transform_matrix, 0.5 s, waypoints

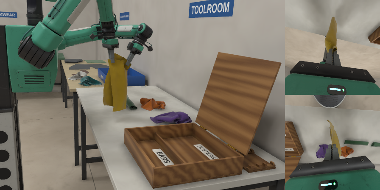R 436 59 1191, 14 4 -99, -26 97 0, 3. L 529 84 1172, -48 -6 -88, 11 -99 1, 3. Base. Camera 175 -1433 1378, 28 93 -24, 96 -28 4
right matrix: -0.956 -0.260 0.136 0.436 -0.257 0.966 0.038 0.059 -0.141 0.001 -0.990 1.191; gripper: 0.003
left matrix: 0.872 0.115 -0.476 0.529 0.097 -0.993 -0.062 0.084 -0.480 0.008 -0.877 1.172; gripper: 0.003
base: 0.000 0.000 0.000

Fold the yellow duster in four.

right matrix: -0.979 -0.121 0.166 0.419 -0.119 0.993 0.022 0.082 -0.167 0.002 -0.986 1.186; gripper: 0.001
left matrix: 0.951 0.065 -0.302 0.519 0.058 -0.998 -0.032 0.094 -0.303 0.013 -0.953 1.179
